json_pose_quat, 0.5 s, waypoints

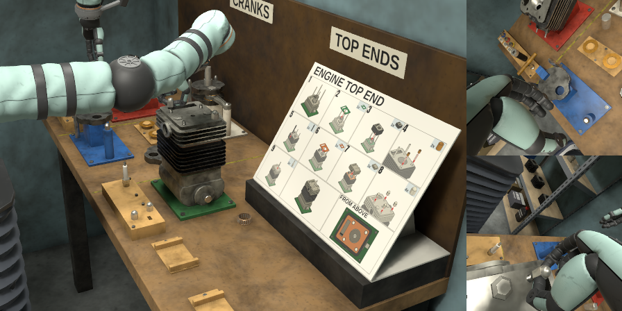R 544 -30 1004, -1 0 -100, -61 79 1, 4, tips 15 27 90, 15 49 92, 6 38 53. L 455 230 1047, -1 -42 -91, 0 -91 42, 32, tips 13 -16 105, 20 -61 105, 5 -62 105. Base. Camera 96 -1165 1477, 42 79 -44, 89 -46 2
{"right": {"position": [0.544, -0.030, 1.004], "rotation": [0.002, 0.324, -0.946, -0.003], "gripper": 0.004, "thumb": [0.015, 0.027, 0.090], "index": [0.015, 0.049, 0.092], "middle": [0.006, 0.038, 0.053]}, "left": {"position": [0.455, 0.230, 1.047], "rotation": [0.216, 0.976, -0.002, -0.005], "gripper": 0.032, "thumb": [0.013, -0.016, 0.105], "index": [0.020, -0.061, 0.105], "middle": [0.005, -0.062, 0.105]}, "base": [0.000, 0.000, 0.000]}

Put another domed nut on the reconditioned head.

{"right": {"position": [0.543, -0.031, 1.004], "gripper": 0.000, "thumb": [0.015, 0.031, 0.088], "index": [0.016, 0.045, 0.089]}, "left": {"gripper": 0.033, "thumb": [0.012, -0.016, 0.105], "index": [0.020, -0.061, 0.106]}}
